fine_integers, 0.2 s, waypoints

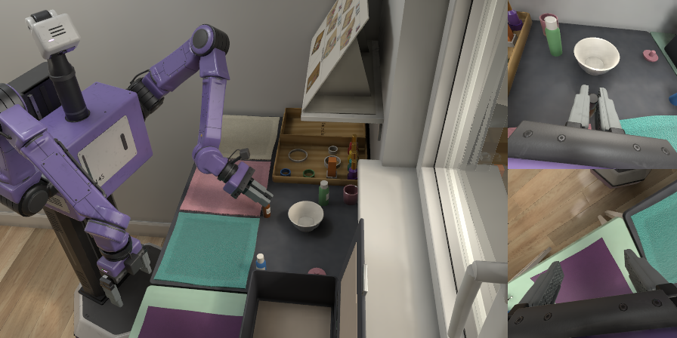R 427 -285 889, 0 0 -100, 0 100 0, 94. L 550 154 831, 82 12 -56, 15 -99 0, 15. Base. Camera 1075 -710 1829, -41 63 -66, 87 49 -7
42696,-28458,88920,0,-31416,-1,9400,54968,15418,83118,-27104,-2016,-14423,1453,0,0,0

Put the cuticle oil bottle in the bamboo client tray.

42694,-28446,88899,0,-31417,0,9400,55347,16781,86118,-27110,-2043,-14411,1150,32,-1,-3
